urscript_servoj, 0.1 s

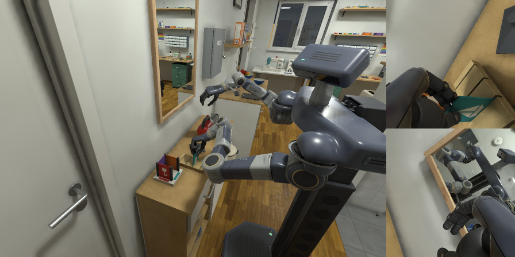R joints 82 87 -60 110 84 -63 -6, 498 -316 311, 42 -11 -90, 81 50 31, 28, tips 15 26 124, 24 69 125, 6 68 125, -10 40 66, -21 39 59. L joints -14 68 -76 75 19 -103 58, 495 -91 89, 12 41 -91, -98 20 -4, 1, tips 15 -38 125, 24 -55 125, 7 -53 126, -10 -40 66, -22 -39 59. Torso joints 568. Base. Camera 318 698 712, 21 -84 -49, -96 -26 3
servoj([1.4364, 1.5232, -1.0496, 1.9269, 1.4669, -1.0917, -0.0976]) # right
rq_move(181) # right
set_thumb([0.015, 0.026, 0.124]) # right
set_index([0.024, 0.069, 0.125]) # right
set_middle([0.006, 0.068, 0.125]) # right
set_ring([-0.010, 0.040, 0.066]) # right
set_little([-0.021, 0.039, 0.059]) # right
servoj([-0.2511, 1.1946, -1.3333, 1.3113, 0.3380, -1.8020, 1.0052]) # left
rq_move(253) # left
set_thumb([0.015, -0.038, 0.125]) # left
set_index([0.024, -0.055, 0.125]) # left
set_middle([0.007, -0.053, 0.126]) # left
set_ring([-0.010, -0.040, 0.066]) # left
set_little([-0.022, -0.039, 0.059]) # left
set_torso([0.568])
set_base([0.000, 0.000, 0.0000])

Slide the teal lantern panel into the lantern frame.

rq_move(180) # right
set_thumb([0.015, 0.025, 0.124]) # right
set_ring([-0.010, 0.040, 0.065]) # right
set_little([-0.020, 0.038, 0.059]) # right
servoj([-0.2524, 1.1971, -1.3308, 1.3101, 0.3395, -1.8034, 1.0031]) # left
rq_move(255) # left
set_thumb([0.015, -0.041, 0.124]) # left
set_index([0.023, -0.054, 0.125]) # left
set_middle([0.007, -0.050, 0.125]) # left
set_little([-0.021, -0.039, 0.059]) # left
set_base([0.000, 0.000, -0.0001])
